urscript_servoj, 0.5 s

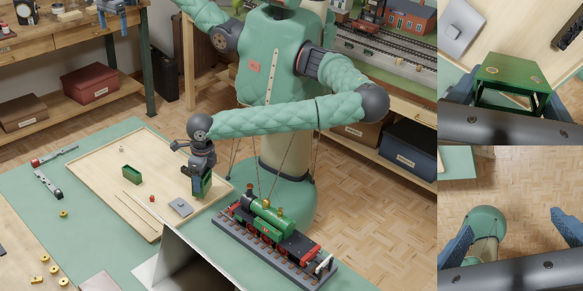R joints -5 118 29 115 -55 96 -145, 559 -450 330, 0 0 -100, 0 -100 0, 110. L joints 111 41 -111 98 -75 81 -21, 814 200 64, 0 0 -100, -96 -29 0, 74. Torso joints 469. Base. Camera 1679 924 1047, -64 -49 -60, -61 79 1
servoj([-0.0931, 2.0674, 0.5010, 2.0021, -0.9600, 1.6756, -2.5249]) # right
rq_move(0) # right
servoj([1.9423, 0.7186, -1.9364, 1.7065, -1.3155, 1.4223, -0.3583]) # left
rq_move(84) # left
set_torso([0.469])
set_base([0.000, 0.000, 0.0000])

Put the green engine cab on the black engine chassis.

servoj([-0.0936, 2.0684, 0.5014, 2.0023, -0.9596, 1.6752, -2.5244]) # right
servoj([2.0501, 0.7590, -1.8933, 1.6343, -1.2349, 1.5678, -0.5160]) # left
rq_move(107) # left
set_base([0.000, 0.000, 0.0001])
